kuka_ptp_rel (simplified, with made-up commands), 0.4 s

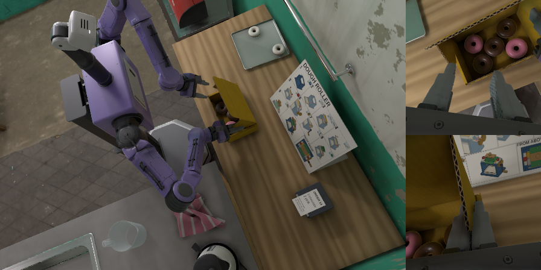R joints 90 72 45 133 -47 75 97, 489 -256 118, 94 2 -34, 1 -100 -3, 6. L joints 144 -5 64 115 82 64 61, 393 -85 254, 54 -3 -84, -48 -83 -28, 48. Torso joints 802. Base. Camera 405 -706 1410, -7 35 -94, 93 -31 -18

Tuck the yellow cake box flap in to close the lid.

R: GRIP(0.4)
L: PTP_REL {A1 -2.86, A2 -0.74, A3 0.73, A4 -9.87, A5 5.54, A6 3.19, A7 -25.20}
L: GRIP(55.2)
